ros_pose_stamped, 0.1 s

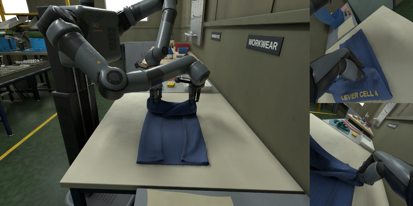R 525 125 924, -5 17 -98, -12 98 17, 0, tips 15 35 124, 23 47 124, 6 52 125, -13 47 121. L 332 71 922, -6 20 -98, -45 87 21, 1, tips 15 -35 124, 24 -50 125, 6 -54 125, -13 -48 121. Base. Camera 639 -751 1268, -31 87 -39, 94 34 -1
right_pose: {position: {x: 0.5255, y: 0.1248, z: 0.9244}, orientation: {x: 0.063, y: -0.994, z: -0.086, w: 0.018}}
right_gripper: {position: 0.0000}
right_thumb: {thumb_x: 0.0155, thumb_y: 0.0348, thumb_z: 0.1242}
right_index: {index_x: 0.0235, index_y: 0.0472, index_z: 0.1238}
right_middle: {middle_x: 0.0056, middle_y: 0.0519, middle_z: 0.1251}
right_ring: {ring_x: -0.0126, ring_y: 0.0473, ring_z: 0.1210}
left_pose: {position: {x: 0.3324, y: 0.0705, z: 0.9219}, orientation: {x: 0.235, y: -0.966, z: -0.105, w: 0.007}}
left_gripper: {position: 0.0007}
left_thumb: {thumb_x: 0.0151, thumb_y: -0.0349, thumb_z: 0.1241}
left_index: {index_x: 0.0237, index_y: -0.0502, index_z: 0.1248}
left_middle: {middle_x: 0.0056, middle_y: -0.0539, middle_z: 0.1245}
left_ring: {ring_x: -0.0126, ring_y: -0.0478, ring_z: 0.1209}
base: {forward: 0.0000, left: 0.0000, turn_left: 0.000}

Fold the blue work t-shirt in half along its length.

right_pose: {position: {x: 0.5308, y: 0.1052, z: 0.9242}, orientation: {x: 0.063, y: -0.994, z: -0.085, w: 0.019}}
right_thumb: {thumb_x: 0.0210, thumb_y: 0.0677, thumb_z: 0.1098}
right_index: {index_x: 0.0217, index_y: 0.0299, index_z: 0.1158}
right_middle: {middle_x: 0.0056, middle_y: 0.0423, middle_z: 0.1199}
right_ring: {ring_x: -0.0129, ring_y: 0.0472, ring_z: 0.1210}
left_pose: {position: {x: 0.3387, y: 0.0510, z: 0.9227}, orientation: {x: 0.235, y: -0.966, z: -0.103, w: 0.007}}
left_gripper: {position: 0.0000}
left_thumb: {thumb_x: 0.0211, thumb_y: -0.0686, thumb_z: 0.1091}
left_index: {index_x: 0.0227, index_y: -0.0322, index_z: 0.1165}
left_middle: {middle_x: 0.0056, middle_y: -0.0458, middle_z: 0.1209}
left_ring: {ring_x: -0.0123, ring_y: -0.0476, ring_z: 0.1207}
